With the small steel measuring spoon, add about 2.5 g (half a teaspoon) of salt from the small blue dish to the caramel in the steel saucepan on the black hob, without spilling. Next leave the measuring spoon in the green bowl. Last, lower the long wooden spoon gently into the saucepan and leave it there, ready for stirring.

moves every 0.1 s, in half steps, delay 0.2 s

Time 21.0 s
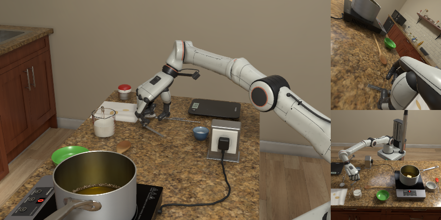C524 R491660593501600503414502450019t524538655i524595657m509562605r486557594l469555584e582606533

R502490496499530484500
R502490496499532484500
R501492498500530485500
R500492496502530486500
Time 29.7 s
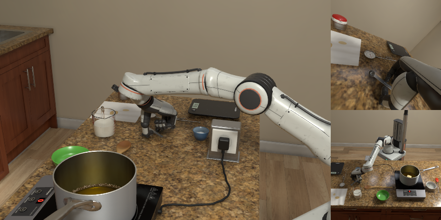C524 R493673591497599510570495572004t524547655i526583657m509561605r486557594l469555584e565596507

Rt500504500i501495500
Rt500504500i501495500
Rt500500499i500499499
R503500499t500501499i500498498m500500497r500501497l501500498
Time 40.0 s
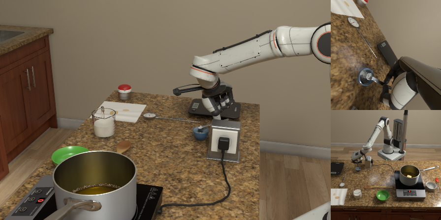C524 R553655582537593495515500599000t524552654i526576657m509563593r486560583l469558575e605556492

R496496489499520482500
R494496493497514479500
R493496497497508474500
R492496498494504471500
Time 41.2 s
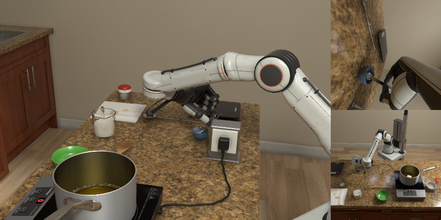C524 R549652580579559481528493596000t524552654i526576657m509563593r486560583l469558575e575581506

R497510501500500500500
R501506498501500512500
R503506499502500519500
R504504500505500522500
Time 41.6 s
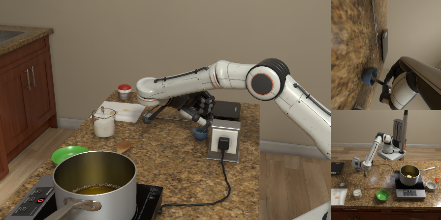C524 R547655580581556481528493596000t524552654i526576657m509563593r486560583l469558575e573586507

R505506498506500525500
R507506499508500526500
R507504499507500528500
R510504498507500528500
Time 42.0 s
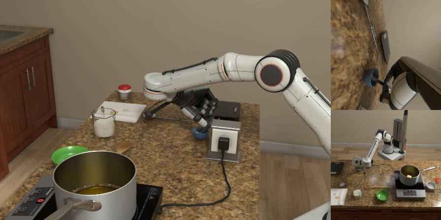C524 R547657580569571483529494595000t524552654i526576657m509563593r486560583l469558575e579576504

R512502499506500529500
R512502497508500530500
R513498495507500532500
R515496496507500532500
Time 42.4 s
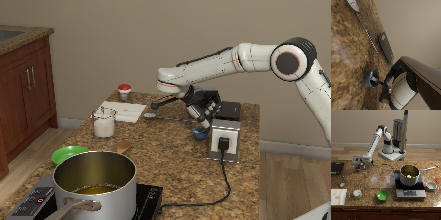C524 R548659580554583486530496595000t524552654i526576657m509563593r486560583l469558575e586569501

R517494497509500533500
R518494495509500533500
R520492494507500532500
R521490497508500530500
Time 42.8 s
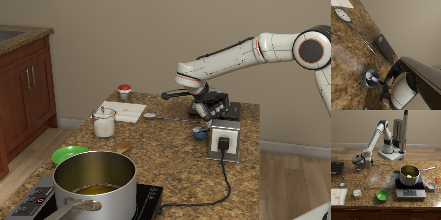C524 R550660579530595493531498595000t525552654i526576657m509563593r486560583l469558575e601558493

R520490496507500528500
R515492496505500522500t500502500i501497498
R511496496503500517500
hold
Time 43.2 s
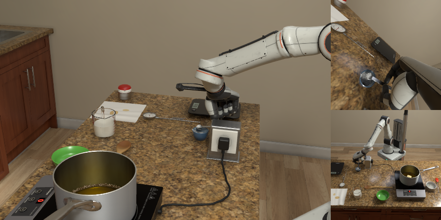C524 R552659579512599497531499595000t525552654i526576657m509563593r486560583l469558575e610553488

hold
hold
hold
hold
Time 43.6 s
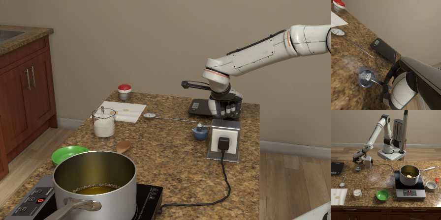C524 R552659579507600498531500595000t524551655i527576656m509563593r486560583l469558575e614551486

R504498502
hold
R503498499502500501500
hold
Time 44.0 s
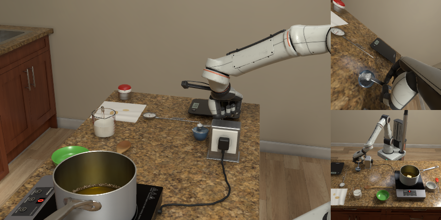C524 R553659579507600498531500595000t524552655i527576656m509563593r486560583l469558575e614551486

hold
R502492501
R503486499
R502478496
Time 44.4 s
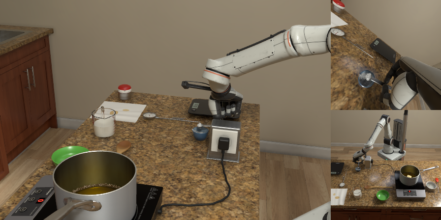C524 R553658579507600499531499595000t524551655i527576656m509563593r486560583l469558575e614551485

R500470496t501503499
R498462495500502500500
R498454495
R497444492502502501500
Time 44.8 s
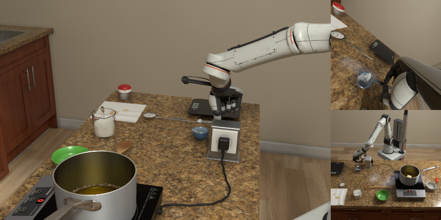C524 R552652578507600499532499595000t525552655i527576656m509563593r486560583l469558575e616550484

R498436490
R497428488502500501500
R496426485501500503500
R491426481501498503500
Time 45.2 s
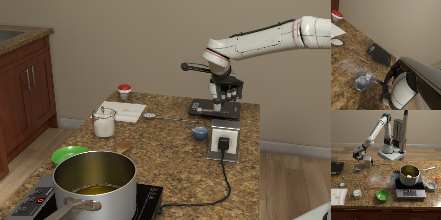C524 R551639576506600500533498594000t525552655i527576656m509563593r486560583l469558575e620549480

R489430477502498501500
R484438473502496501500
R478442468500494500500
R475452460499494502500
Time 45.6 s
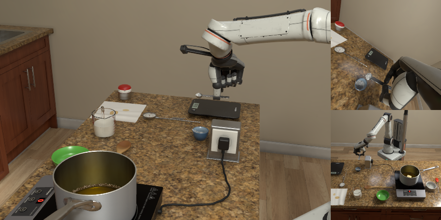C524 R549625572505600502532497595000t525552655i527576656m509563593r486560583l469558575e622548477

R470462455499492502500
R464470450498490499500
R459476446498488499500
R456486442497488501500
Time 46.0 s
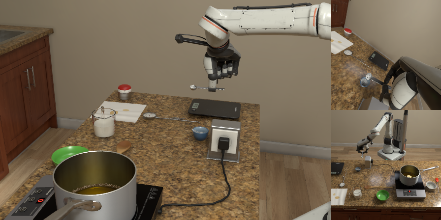C524 R542615563504600503526496596000t525552655i527576656m509563593r486560583l469558575e624548474

R455490440497486501500
R455494440498486499500
R453498439497486501500
R453500439497486501500
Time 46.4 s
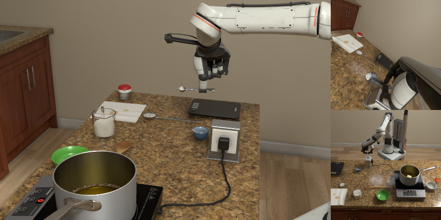C524 R531612549505600503515497599000t525552655i527576656m509563593r486560583l469558575e623548473

R453498439497486501500
R453498439497484501500
R454498437497484501500
R456498438497486501500
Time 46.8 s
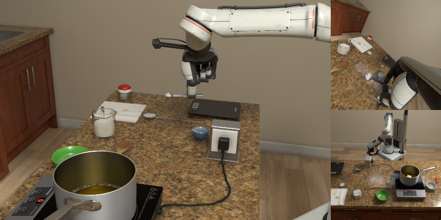C524 R520612535505600503504497600000t525552655i527576656m509563593r486560583l469558575e620548472

R455498440499486502500
R453500439499484502500
R453500439499484502500t501504498i500498499
R453498439499484502500
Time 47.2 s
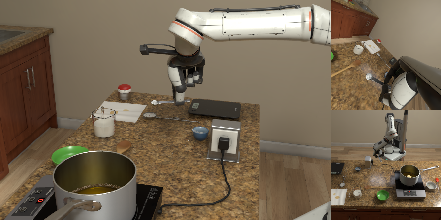C524 R510612523505600503495497600000t525552655i527576656m509563593r486560583l469558575e617549471

R454500437499484502500
R455498440498484504500
R455500440498484504500
R453500439499484502500
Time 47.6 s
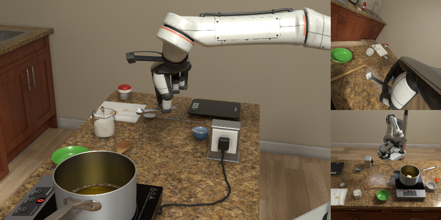C524 R498612507504600504481497598000t525552655i526576656m509563593r486560583l469558575e611550469

R452500438499484502500
R453500439498484504500
R455504440498484504500
R456508442498486504500
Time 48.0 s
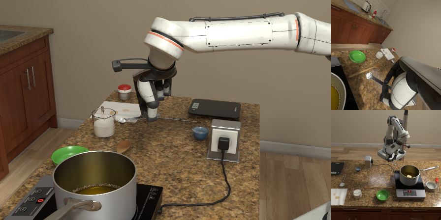C524 R487612493503600505469496595000t525552655i526576656m509563593r486560583l469558575e604552466

R456510442501488503500
R459512446501488503500
R464514450499488502500
R470514460499490502500
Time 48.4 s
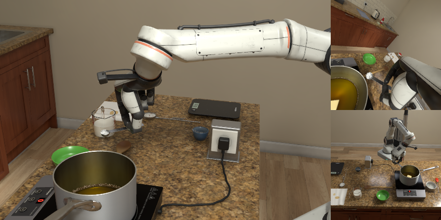C524 R478614482502600506461495592000t525552655i526576656m509563593r486560583l469558575e599555464

R474512466499492502500
R479512473499494502500
R485510480499496502500
R491508487
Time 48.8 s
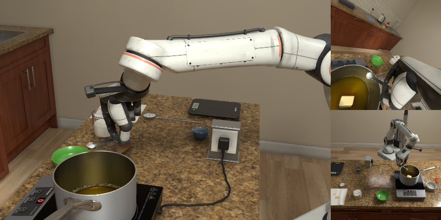C524 R470618472501600506454495589000t525552655i526576656m509563593r486560583l469558575e592559460

R495504491499498502500
hold
hold
R502498501
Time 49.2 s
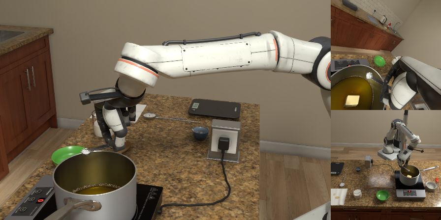C524 R469620470501600506453495588000t525552655i526576656m509563593r486560583l469558575e590559459

hold
hold
hold
hold
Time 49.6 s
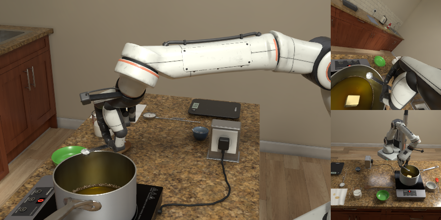C524 R469620470501600506453495588000t525552655i526576656m509563593r486560583l469558575e590559459

R502496501503498499500
R500494500505496498500
R499492497509494495500
R499490497514490493500
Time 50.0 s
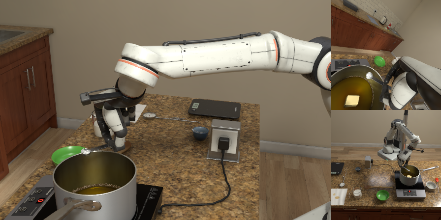C524 R468619470501600507452494588000t525552655i526577656m509563593r486560583l469558575e590559459

R499488497521486492500
R497486497524484491500
R494484495525484489500
R494484495527484488500
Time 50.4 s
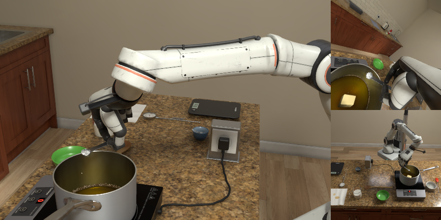C524 R468617470506597522443485581000t525552655i526577656m509563593r486560583l469558575e588561457

R494486493530482487500
R494486493529482489500
R493486490529482489500
R493484490529484489500
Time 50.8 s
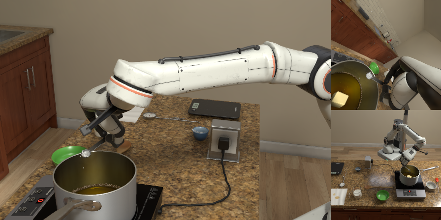C524 R466613470510589544431475568000t525552655i526577656m509563593r486560583l469558575e586563453

R491486491529484489500
R493488492529484489500
R493488490529484489500
R494488489529484489500
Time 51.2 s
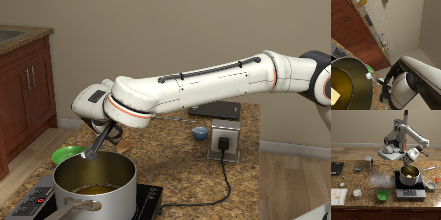C524 R464610469511576564421468552000t525552655i526577656m509563593r486560583l469558575e584565449

R492488490529484489500
R492488488529484489500
R493486486531484490500
R495484487530486492500t500504498i501496498
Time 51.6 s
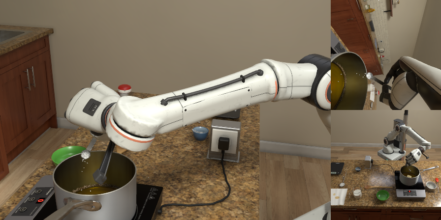C524 R462607467508561579413465536000t525552655i526577656m509563593r486560583l469558575e584566447

R496482485530486492500
R496482485531486490500
R496482485532486493500
R496482485532488493500
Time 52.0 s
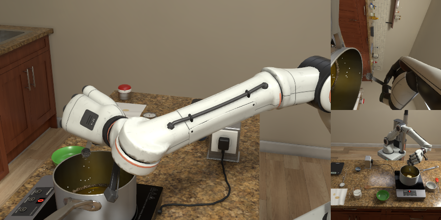C524 R460602464502540591408466517000t525552655i527576656m509563593r486560583l469558575e584566445

R499482484532488493500
R499484484532488493500
R499486484532490493500
R499488482534490494500
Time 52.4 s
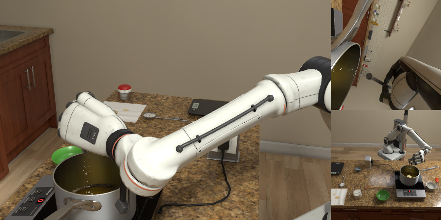C524 R458596460493514599405470498000t525552655i527576656m509563593r486560583l469558575e586566444

R501488483533490495500
R503488484533490495500
R502490486533492495500
R500492485530492496500
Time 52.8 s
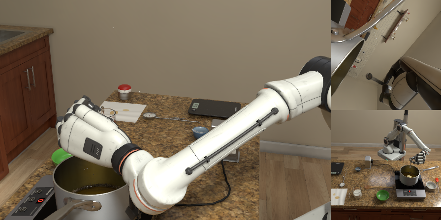C524 R457592456485489598404476483000t525552655i527576656m509563593r486560583l469558575e586566443

R501494487525494498500
R503494493521496498500
R502496496516498499500
R501496498509498500500
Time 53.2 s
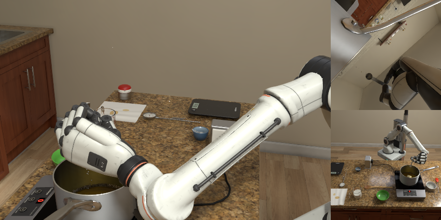C524 R457590453480470593405483474000t525552654i527576656m509563593r486560583l469558575e586565443

R503498499504498500500
hold
hold
hold
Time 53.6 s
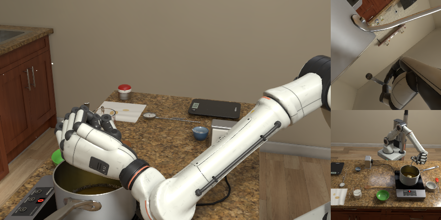C524 R457590452479466592405484472000t525552654i527576656m509563593r486560583l469558575e586565443

hold
hold
hold
hold
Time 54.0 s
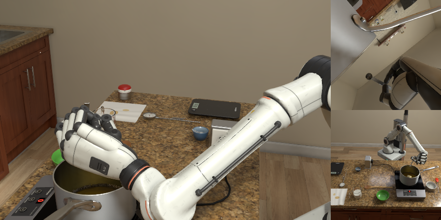C524 R457590452479466592405484472000t525552654i527576656m509563593r486560583l469558575e586565443

hold
hold
hold
hold
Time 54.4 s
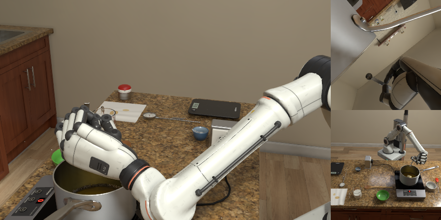C524 R457590452479466592405484472000t525552654i527576656m509563593r486560583l469558575e586565443

hold
hold
hold
hold
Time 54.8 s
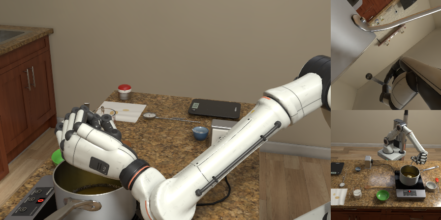C524 R457590452479466592405484472000t525552654i527576656m509563593r486560583l469558575e586565443

hold
hold
hold
hold
